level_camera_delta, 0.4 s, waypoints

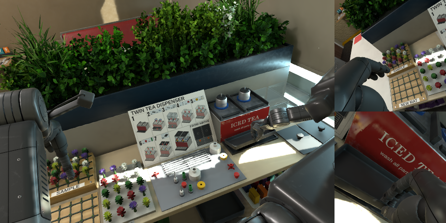R 357 811 858, 0 100 0, -32 0 95, 0, tips 16 41 124, 26 52 126, 9 54 125, -10 42 56, -22 42 51. L -288 357 370, 0 100 0, 51 0 -86, 96, tips 15 12 123, 21 -106 124, 4 -106 125, -13 -107 122, -28 -104 102. Base. Camera 1670, -7 56 82, 99 13 0

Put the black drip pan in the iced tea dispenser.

R498519507500500500500t504527487i495487494m496484490r500500500l501500500 L500500500 B500500500
